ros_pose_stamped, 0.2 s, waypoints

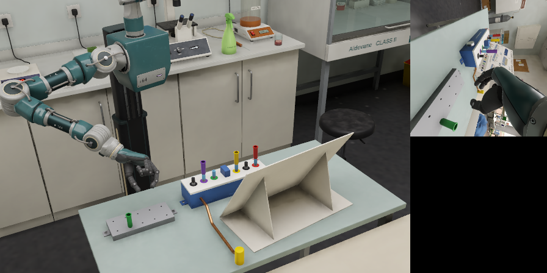R 499 -276 119, 68 -15 -72, 23 97 1, 34, tips 15 23 124, 24 72 126, 6 71 125, -10 40 66, -21 39 59. Base. Camera 1572 -827 968, -70 52 -49, 62 79 -4
pose: {position: {x: 0.4993, y: -0.2759, z: 0.1188}, orientation: {x: 0.108, y: 0.921, z: -0.037, w: 0.371}}
gripper: {position: 0.0339}
thumb: {thumb_x: 0.0150, thumb_y: 0.0226, thumb_z: 0.1244}
index: {index_x: 0.0242, index_y: 0.0715, index_z: 0.1257}
middle: {middle_x: 0.0058, middle_y: 0.0714, middle_z: 0.1251}
ring: {ring_x: -0.0100, ring_y: 0.0401, ring_z: 0.0659}
little: {little_x: -0.0209, little_y: 0.0386, little_z: 0.0594}
base: {forward: 0.0000, left: 0.0000, turn_left: 0.000}

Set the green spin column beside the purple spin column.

pose: {position: {x: 0.5037, y: -0.3172, z: 0.1068}, orientation: {x: 0.107, y: 0.920, z: -0.038, w: 0.375}}
gripper: {position: 0.0340}
thumb: {thumb_x: 0.0152, thumb_y: 0.0227, thumb_z: 0.1244}
ring: {ring_x: -0.0100, ring_y: 0.0400, ring_z: 0.0659}
little: {little_x: -0.0206, little_y: 0.0387, little_z: 0.0594}
base: {forward: 0.0001, left: 0.0000, turn_left: 0.000}
